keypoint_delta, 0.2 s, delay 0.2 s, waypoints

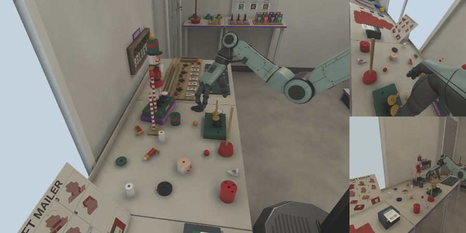R 162 557 855, 11 99 -7, -87 7 -49, 112, tips 20 -10 148, 31 119 151, 8 123 150, -14 48 79. Base. Camera 739, -2 61 80, 100 3 0

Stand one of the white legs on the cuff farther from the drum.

R442500470475503482526498514t500518501i500488499m500483500r500500500 B501500500
